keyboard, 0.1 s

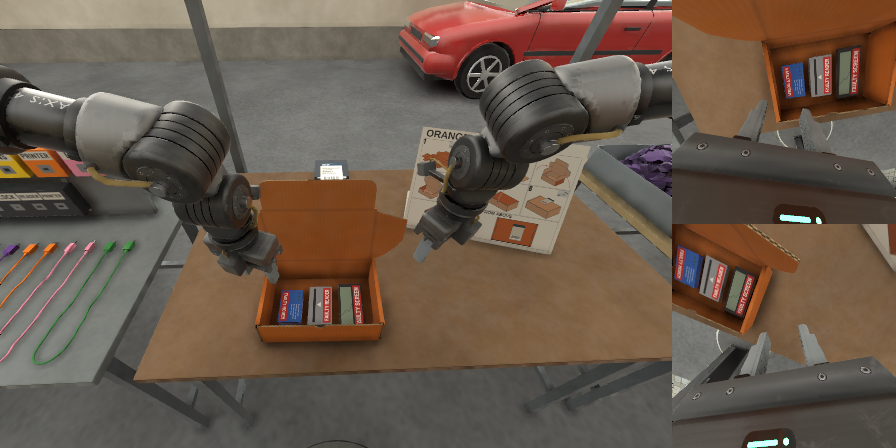R 177 401 340, -10 99 12, 77 0 64, 40. L -144 429 306, 6 99 16, 94 0 -35, 46. Base. Camera 614, 0 70 71, 100 0 0

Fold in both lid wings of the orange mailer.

R> a4 r8 w4 q6 L> a14 r12 w6 e8 x6
